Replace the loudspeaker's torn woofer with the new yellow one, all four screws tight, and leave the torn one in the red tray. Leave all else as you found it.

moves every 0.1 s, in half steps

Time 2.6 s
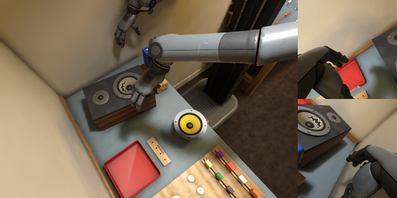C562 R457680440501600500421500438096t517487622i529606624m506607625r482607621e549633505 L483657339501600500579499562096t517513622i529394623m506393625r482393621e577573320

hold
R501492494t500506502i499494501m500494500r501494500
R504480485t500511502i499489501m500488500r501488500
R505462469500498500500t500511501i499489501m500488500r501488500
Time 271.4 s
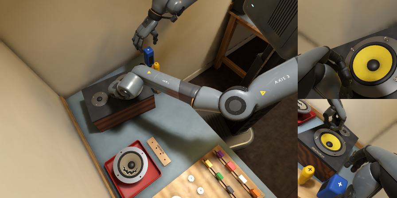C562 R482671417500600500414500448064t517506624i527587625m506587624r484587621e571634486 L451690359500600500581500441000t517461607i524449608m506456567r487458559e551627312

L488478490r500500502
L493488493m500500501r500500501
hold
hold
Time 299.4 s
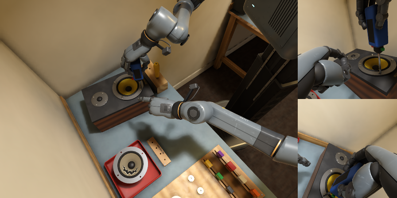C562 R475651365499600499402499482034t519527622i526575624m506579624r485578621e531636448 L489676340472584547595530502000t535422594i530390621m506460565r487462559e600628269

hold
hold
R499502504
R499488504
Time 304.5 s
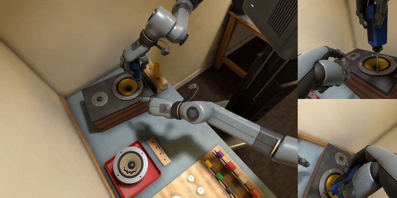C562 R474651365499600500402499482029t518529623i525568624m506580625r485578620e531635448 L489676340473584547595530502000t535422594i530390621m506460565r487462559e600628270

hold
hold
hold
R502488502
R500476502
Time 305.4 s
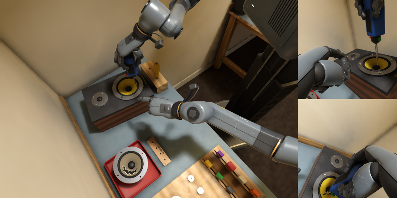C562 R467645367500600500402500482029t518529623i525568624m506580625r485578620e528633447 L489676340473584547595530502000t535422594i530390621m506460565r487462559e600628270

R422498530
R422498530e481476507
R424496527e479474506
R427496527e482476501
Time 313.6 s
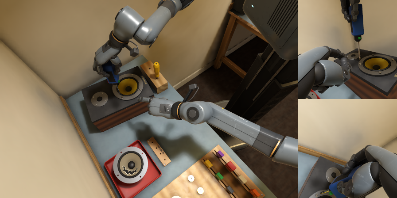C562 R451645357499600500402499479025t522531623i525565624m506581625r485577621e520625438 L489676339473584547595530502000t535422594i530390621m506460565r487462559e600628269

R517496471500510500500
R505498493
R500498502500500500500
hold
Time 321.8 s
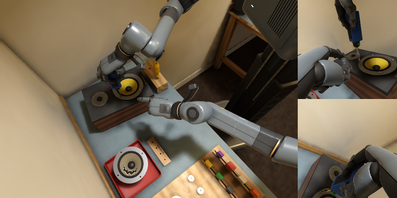C562 R453651354496600508402498478023t515532622i525558621m506584625r484585621e521626434 L489676340473584547595530502000t535422594i530390621m506460565r487462559e600628269

R503486506500488502500e495492517
R503486504500486502500
R502486502500486502500
R504486501500488502500
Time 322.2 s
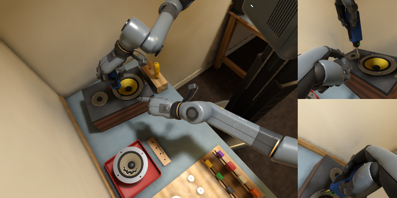C562 R453651355495600508406498467022t518533622i525560622m506585626r484583621e520625437 L488676340473584547595530502000t535422594i530390621m506460565r487462559e600628269

R506486499500490502500 L504498499
R506488499500494500500i500497499r500495499
hold
R500502500
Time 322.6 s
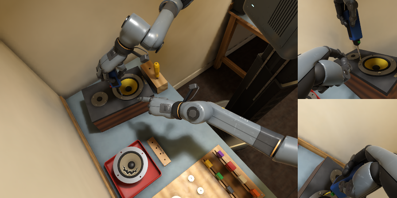C562 R454649355494600507408497462022t520534622i525560622m506585626r484582621e520625438 L489676340473584547595530502000t535422594i530390621m506460565r487462559e600628269

hold
hold
R502498502
R503498504
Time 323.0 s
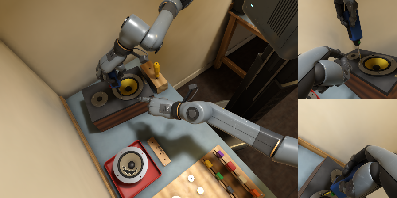C562 R453649355494600507408498462022t520534622i525560622m506585626r484582621e520625438 L489676340473584547595530502000t535422594i530390621m506460565r487462559e600628269

hold
Rt503525489r500495500 L500500502
hold
hold
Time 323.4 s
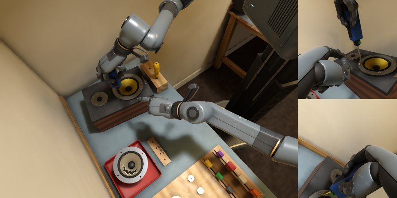C562 R453649355494600507408498462022t519534622i525560622m506585626r484582621e520625439 L489676340473584547595530502000t535422594i530390621m506460565r487462559e600628270

hold
R502488500500502502500
R502478502500506502500
R506476513500508500500
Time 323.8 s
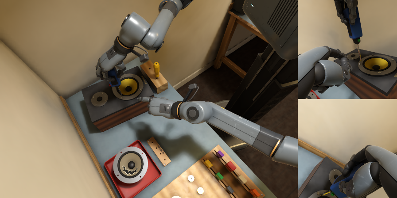C562 R454647355494600507407497464022t519534622i525560622m506585626r484582621e520625438 L489676340473584547595530502000t535422594i530390621m506460565r487462559e600628270

R511480531500510500500
R517488552500510500500
R524496567500510500500
R525500573500512500500
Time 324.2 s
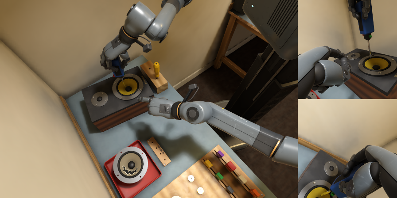C562 R458645367495600507404497472022t519534622i525560622m506585626r484582621e523627446 L489676340473584547595530502000t535422594i530390621m506460565r487462559e600628270

R525498573502512500500
R524498571502510500500e526508556
R526500569500510500500e528506556
R522500559500510500500t502525488i500497500m500479495e526504546
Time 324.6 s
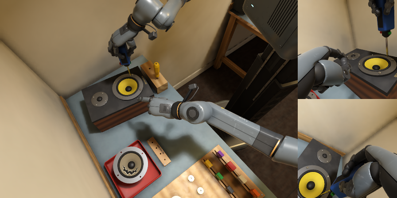C562 R462645381495600508402497479022t519534622i525560622m506585626r484582621e529630458 L489676340473584547595530502000t535422594i530390621m506460565r487462559e600628270

R516500546502508500500
R508498525
hold
hold
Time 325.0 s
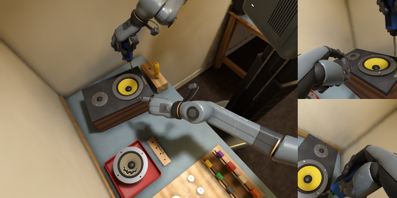C562 R464646387495600508402497482022t519534622i525560622m506585626r484582621e532630462 L489676340473584547595530502000t535422594i530390621m506460565r487462559e600628270

hold
hold
hold
R500496500
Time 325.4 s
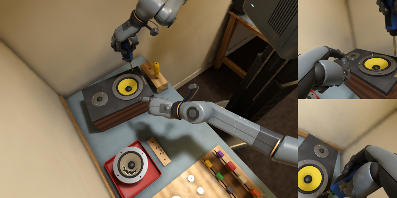C562 R464646387495600508402497482022t519534622i525560622m506585626r484582621e532630462 L489676340473584547595530502000t535422594i530390621m506460565r487462559e600628270

hold
hold
hold
R507494505500496500500
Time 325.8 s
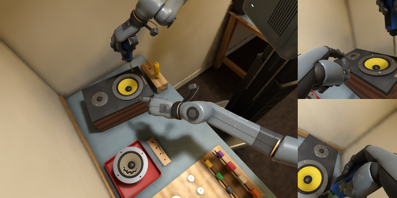C562 R464645387496600509402497482022t519534622i525560622m506585626r484583621e531630462 L489676340473584547595530502000t535422594i530390621m506460565r487462559e600628270

R515488516500492500500
R526488534498484500500
R539490550498476502500
R549502561498470502500
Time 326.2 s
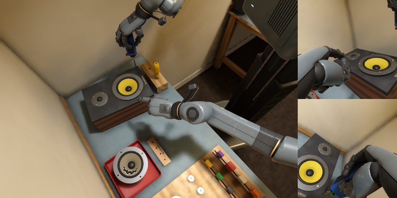C562 R471644395493600507405496468022t519534622i525560622m506585626r484583621e538629471 L489676340473584547595530502000t535422594i530390621m506460565r487462559e600628270

R554514564498468500500
R551536560498468500500
R546556555498470502500
R543570551498472502500
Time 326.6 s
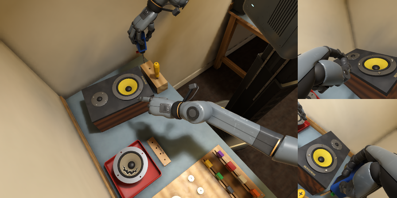C562 R481654408491600503416494447022t519534622i525560622m506585626r484583621e557627488 L489676340473584547595530502000t535422594i530390621m506460565r487462559e600628270

R539572548498476500500t501525489i500498500
R531566539500482500500
R523556529500486500500
R513538514500492500500
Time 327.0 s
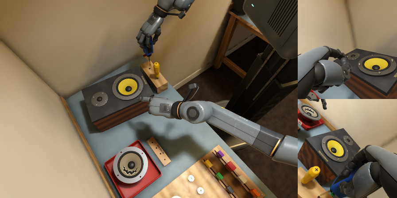C562 R487667415491600501423493436022t518534622i525560623m506585626r484583621e571623495 L489676340473584547595530502000t535422594i530390621m506460565r487462559e600628270

R505520503
R500506498
hold
hold
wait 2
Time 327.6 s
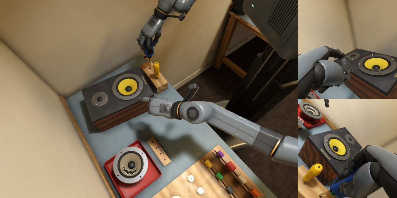C562 R487669415491600501424494436022t518534622i525560623m506585626r484583621e572623495 L489676340473584547595530502000t535422594i530390621m506460565r487462559e600628270

R498500500
R494504503
R494510503
R494518501
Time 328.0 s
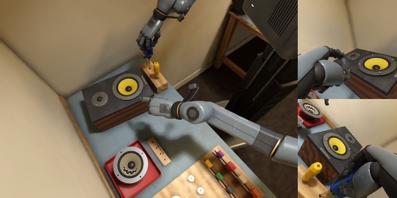C562 R486671416491600501424494436022t518534622i525560623m506585626r484583621e572624495 L489676340473584547595530502000t535422594i530390621m506460565r487462559e600628270

R496528501
R500536500
R502542502
R502546500
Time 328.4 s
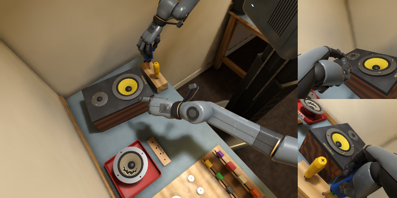C562 R486680416491600501424494436022t518534622i525560623m506585626r484583621e573627493 L489676340473584547595530502000t535422594i530390621m506460565r487462559e600628270

R502544500
R502536500
R502524500
R502512500t501520492i500499499m500485497r500496500
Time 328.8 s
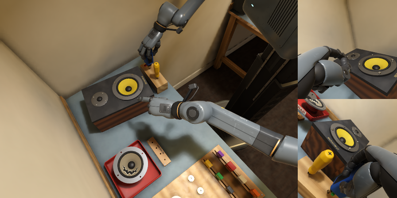C562 R486687416491600501424493436022t518534622i525560623m506585626r484583621e574630491 L489676340473584547595530502000t535422594i530390621m506460565r487462559e600628270

Rt500507498i500499500m500494499r500499500
R500500500t500499500i500501500m500501500r500501500
R500498500t500499500m500501500r500501500
Rt500499500i500503501m500502500r500502500
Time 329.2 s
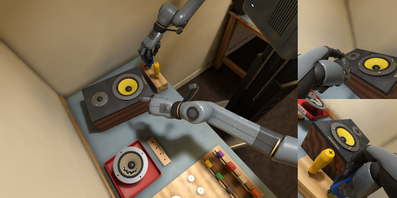C562 R486688416491600501424493436026t518531622i525561623m506587626r484584621e574630490 L489676340473584547595530502000t535422594i530390621m506460565r487462559e600628270

Rt500498500i500503501m500502500r500503500
Rt500492500i501509501m500505500r499506500
Rt500482501i502518501m500510499r499510500
Rt500479501i502521501m500511499r499512500
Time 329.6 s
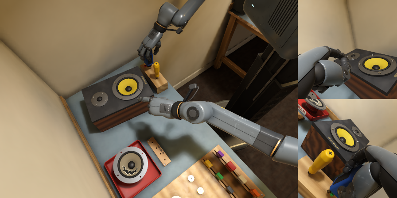C562 R486688416491600501424493436047t518521623i526573624m506594626r483592621e574630491 L489676340473584547595530502000t535422594i530390621m506460565r487462559e600628270

Rm500507499r499507500
Rt499491500i501508500m500501499r500501500
Ri500503500m500497500r500497500
Rm500496500r500496500
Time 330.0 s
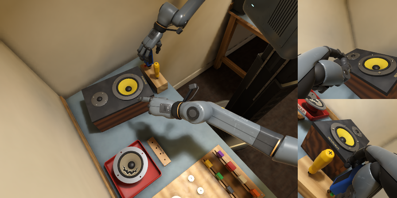C562 R486688416491600501424493436066t517508624i527585624m506596625r483595621e575630491 L489676340473584547595530502000t535422594i530390621m506460565r487462559e600628270

R500500500500504498500t500499500m500495500r500496500
R498502498499508494500i500501500m500495500r500496500
R493502497499514492500m500495500r500495500
R491504497498518490500m500495500r500495500
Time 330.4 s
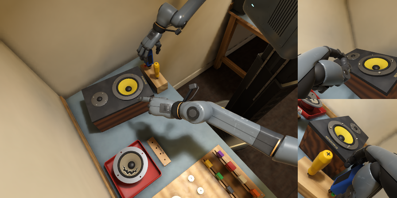C562 R485688416495600501418497442064t517508624i527586625m506591625r484590621e574632489 L489676340473584547595530502000t535422594i530390621m506460565r487462559e600628270

R494502499498516490500m500495500r500496500
R496502499499512494500
R498500500499506496500
R500500500
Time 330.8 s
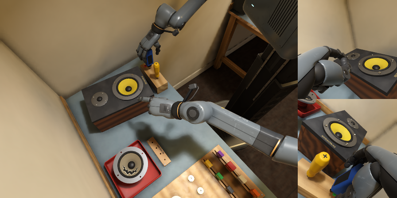C562 R484688415500600500414500448062t517507624i527586625m506587625r484587621e573634487 L489676340473584547595530502000t535422594i530390621m506460565r487462559e600628270

hold
hold
R497500505
R493500507t500502500i500497500m500497500r500498500
Rt500505500i499494500m500495500r500496500
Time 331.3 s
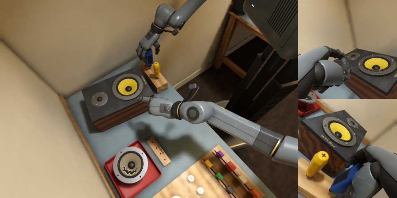C562 R484689416500600500415500448062t517508624i527586625m506586625r484587621e572634487 L489676340473584547595530502000t535422594i530390621m506460565r487462559e600628270

Rm500495500r500495500
Rt500505500i499495500m500495500r500495500
Rt500504500i500495500m500495500r500495500
Rt500504500i500495500m500495500r500495500
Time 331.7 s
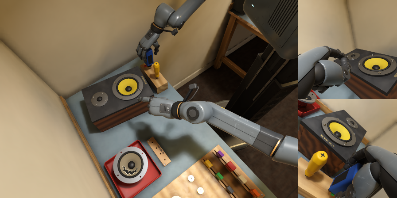C562 R484689416500600500415500448050t517513624i526579625m506580625r484581621e572634487 L489676340473584547595530502000t535422594i530390621m506460565r487462559e600628270

Rt500504500i500495500m500500499r500495500
Rt500504500i500501500m500501500r500495500
Rt500504500r500498500
Rt500504500m500501500r500500499
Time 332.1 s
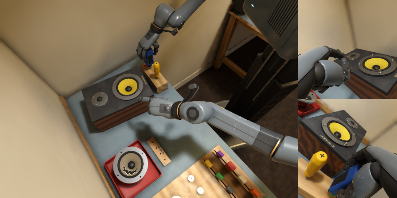C562 R483689416500600500415500448045t517518624i526578625m506580625r485577621e572634487 L489676340473584547595530502000t535422594i530390621m506460565r487462559e600628270

Rt500504500
Rt500504500
Rt500504500r500499500
Rr500500501
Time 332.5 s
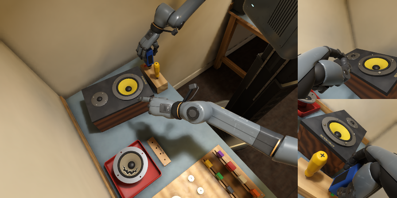C562 R484689416500600500415500448041t517523624i526579625m506580624r485579621e572634487 L489676340473584547595530502000t535422594i530390621m506460565r487462559e600628270

Rt500503500
Rt500503500
Rt501509498i500494500m500497500r500498499
Rt502521494i499487498m500493499r500496499
Rt503530489i498481496m500490498r500494499
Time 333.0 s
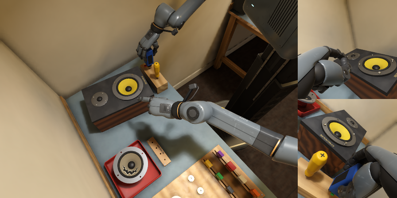C562 R484689416500600500415500448036t517526623i526577625m506579625r485578621e572634487 L489676340473584547595530502000t535422594i530390621m506460565r487462559e600628270

hold
Rt502526491i499483497m500490498
Rt501519494i499487498m500492498
hold
R500496500m500493499
R500488500t501520494
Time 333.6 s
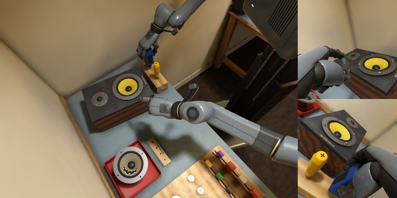C562 R484689416500600500415500448035t517526623i526577624m506579624r485577621e572634487 L489676340473584547595530502000t535422594i530390621m506460565r487462559e600628270

R500476500
R500456500t501524492i499486497m500492498
R502438500t502527491i499484497m500491498
R502428498t502529489i499482496m500490497r500495499
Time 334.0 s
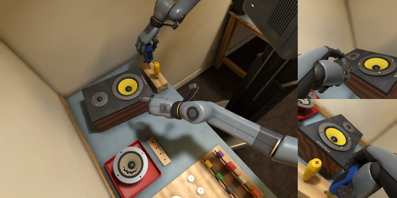C562 R484680416500600500414500448035t517526623i526576624m506579625r485577621e571631489 L489676340473584547595530502000t535422594i530390621m506460565r487462559e600628270

R497424496500502500500
R490422488500506500500
R484422476500508500500m500490498
R476422466500512500500
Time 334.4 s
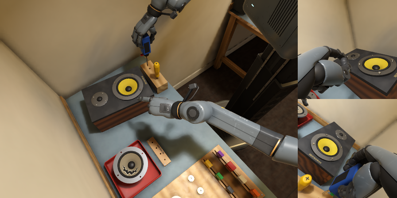C562 R481662413500600500412500452035t517526623i526576624m506578624r485577621e565629490 L489676340473584547595530502000t535422594i530390621m506460565r487462559e600628270

R468422457500516500500
R463424451500518502500
R461430448500520502500
R457448438500522500500
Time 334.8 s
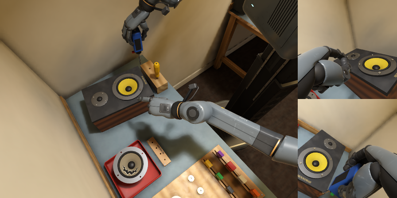C562 R473647402500600500406500466035t517526623i526576624m506579624r485577621e549630481 L489676340473584547595530502000t535422594i530390621m506460565r487462559e600628270

R452468435500524500500
R455488439500522502500
R463502448500518502500
R478506467500512502500
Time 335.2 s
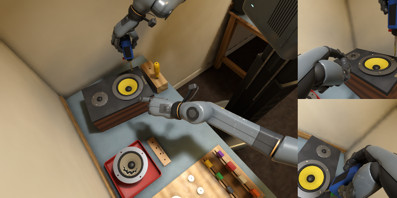C562 R463645390500600500402500480035t517526623i526576624m506579624r485577621e535631466 L489676340473584547595530502000t535422594i530390621m506460565r487462559e600628270

R491504485500506502500
R498502498
R500500502
hold
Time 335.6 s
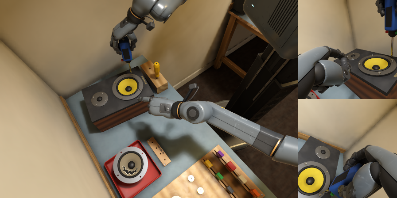C562 R463646389499600500402499482035t517526623i526576624m506579624r485577621e534631464 L489676340473584547595530502000t535422594i530390621m506460565r487462559e600628270

R502498500500500500500
hold
R504502499
R506506499
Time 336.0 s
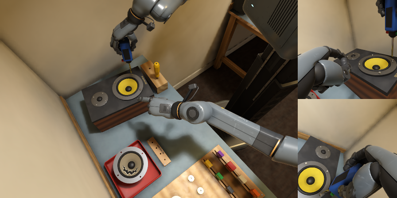C562 R463647389500600500402500482035t517526623i526576624m506579624r485577621e534631464 L489676340473584547595530502000t535422594i530390621m506460565r487462559e600628270

R506510499
R504510501
R502512502
R500514500
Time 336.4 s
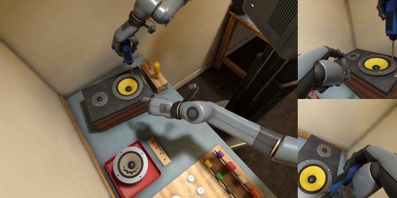C562 R463649389499600500402499482035t517526623i526576624m506579624r485577621e535632464 L489676340473584547595530502000t535422594i530390621m506460565r487462559e600628270

R500518500
R502528502
R502530502
R498530502
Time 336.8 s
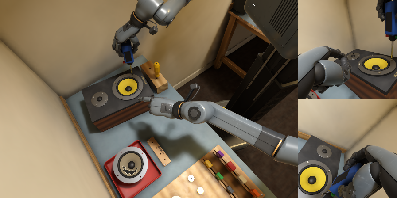C562 R464650388497600500402497482034t517526623i526576624m506578624r485577621e536633464 L490676340472584547595530502000t535422594i530390621m506460565r487462559e600628270

hold
R497530505
hold
hold
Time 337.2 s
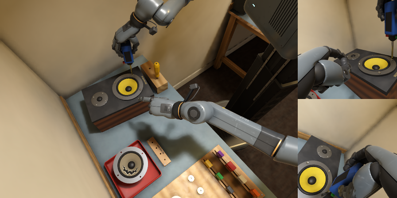C562 R464650388497600500402497482034t517526623i526576624m506578624r485577621e536633464 L490676340472584547595530502000t535422594i530390621m506460565r487462559e600628270

hold
hold
hold
hold
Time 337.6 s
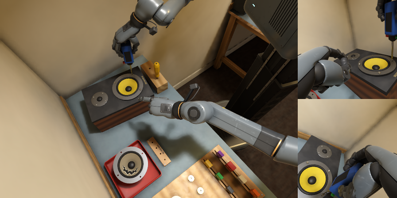C562 R464650388497600500402497482034t517526623i526576624m506578624r485577621e536633464 L490676340472584547595530502000t535422594i530390621m506460565r487462559e600628270

hold
hold
hold
hold
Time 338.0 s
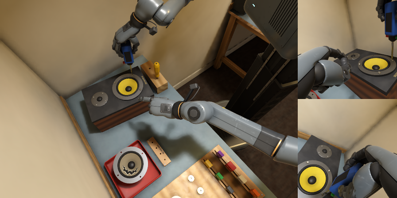C562 R464650388497600500402497482034t517526623i526576624m506578624r485577621e536633464 L490676340472584547595530502000t535422594i530390621m506460565r487462559e600628270

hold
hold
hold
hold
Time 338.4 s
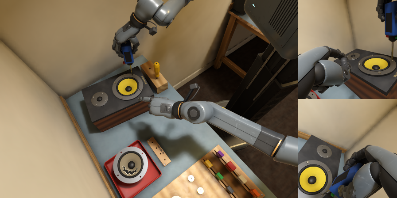C562 R464651388498600500402498482034t517526623i526576624m506578624r485577621e536633464 L490676340472584547595530502000t535422594i530390621m506460565r487462559e600628270

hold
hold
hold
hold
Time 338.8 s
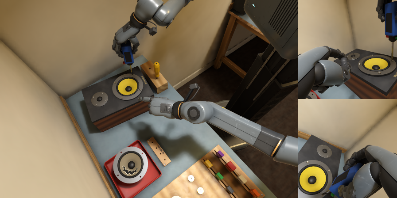C562 R464651388498600500402498482034t517526623i526576624m506578624r485577621e536633464 L489676340472584547595530502000t535422594i530390621m506460565r487462559e600628270

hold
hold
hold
Rt505530490i499484497m500491498r500495500
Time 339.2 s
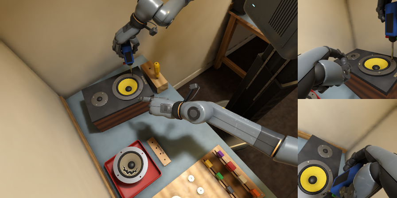C562 R464651388498600500402498481035t512525622i526574624m506578624r484580621e536633464 L489676340472584547595530502000t535422594i530390621m506460565r487462559e600628270

hold
Rt510531490i499486497r500494499
Rt513531489
Rt515532489i499488497r500494499
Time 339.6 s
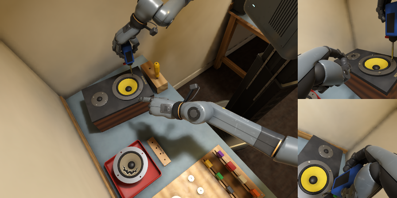C562 R464651388498600500402498480035t509525622i526573624m506579624r484581621e536633465 L489676339472584547595530502000t535422594i530390621m506460565r487462559e600628270

hold
hold
Rt516532489
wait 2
R497514507t517532489r500494499
